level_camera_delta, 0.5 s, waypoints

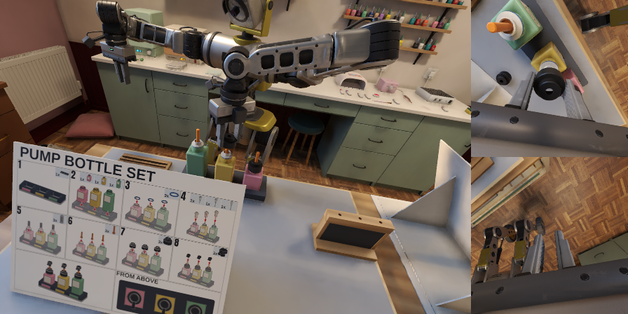R -381 309 798, 0 100 0, -88 0 47, 18. L 18 337 503, 0 100 0, 85 0 53, 43. Base. Camera 533, 7 62 78, 99 -11 0

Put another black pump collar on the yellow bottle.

R500500500500498501500 L499511499500500500494 B500500500
